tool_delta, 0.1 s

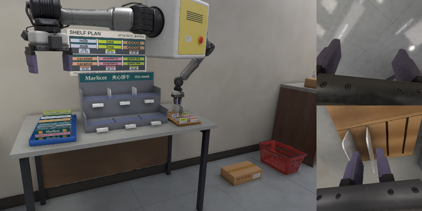R 167 418 1702, 0 100 0, -91 0 -42, 26. L -323 66 666, 0 100 0, 61 0 79, 94. Base. Camera 529, 1 25 97, 100 -3 0

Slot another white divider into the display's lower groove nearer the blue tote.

R500500511 L500500500
